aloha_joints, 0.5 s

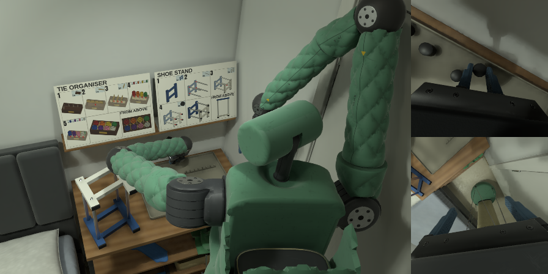R joints 166 -1 -146 139 -14 29 -134, 445 -15 580, 0 0 -100, 0 -100 0, 110. L joints 61 33 -92 68 43 -60 89, 940 302 48, 37 25 -90, 58 -82 1, 29. Torso joints 933. Base. Camera -689 285 1579, 77 -7 -64, -4 -100 7
[1.069, 0.574, -1.607, 1.188, 0.752, -1.049, 1.553, 0.26, 2.899, -0.025, -2.549, 2.424, -0.243, 0.509, -2.346, 1.00, 0.933, 0.000, 0.000, 0.000]

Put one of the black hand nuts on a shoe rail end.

[1.080, 0.847, -1.576, 1.556, 0.693, -1.069, 1.670, 0.00, 2.897, -0.024, -2.552, 2.425, -0.244, 0.507, -2.348, 1.00, 0.934, 0.000, 0.000, 0.000]
